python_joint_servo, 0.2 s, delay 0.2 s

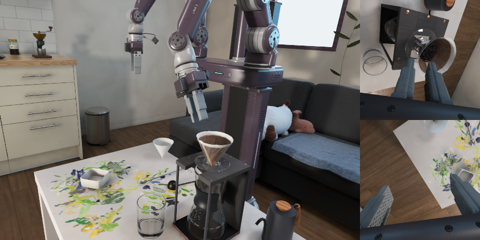R joints 9 0 38 107 0 35 10, 369 -238 969, 0 0 -100, 34 94 0, 94. L joints -3 31 27 96 -50 39 46, 446 277 901, 0 49 -87, -1 87 49, 20. Torso joints 708. Camera 916 753 1108, -61 -73 -31, -78 63 5
right.servo_j([0.160, 0.005, 0.657, 1.861, 0.005, 0.618, 0.181])
right.gripper.move(0.094)
left.servo_j([-0.052, 0.534, 0.469, 1.679, -0.872, 0.686, 0.810])
left.gripper.move(0.020)
torso.move(0.708)

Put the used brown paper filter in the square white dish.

right.servo_j([0.160, 0.005, 0.658, 1.861, 0.005, 0.618, 0.181])
left.servo_j([-0.018, 0.588, 0.494, 1.635, -0.927, 0.652, 0.841])
